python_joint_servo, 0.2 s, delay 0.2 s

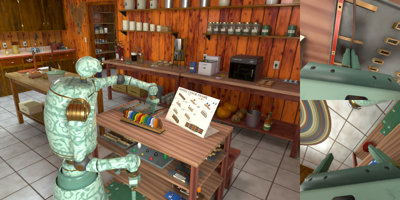R joints 6 -1 11 107 136 124 125, 372 -295 617, 0 0 -100, 0 100 0, 110. L joints 104 47 -108 68 -109 89 -142, 602 388 834, 0 0 -100, -70 71 0, 4. Torso joints 240. Base. Camera 307 -1350 1569, 15 93 -34, 99 -15 0
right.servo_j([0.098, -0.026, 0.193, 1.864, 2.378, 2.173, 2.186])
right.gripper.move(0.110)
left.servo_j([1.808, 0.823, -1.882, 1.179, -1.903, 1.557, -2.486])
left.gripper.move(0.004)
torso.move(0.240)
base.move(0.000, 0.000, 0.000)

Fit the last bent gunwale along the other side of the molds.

left.servo_j([1.966, 0.847, -1.903, 1.237, -1.921, 1.713, -2.525])
left.gripper.move(0.000)
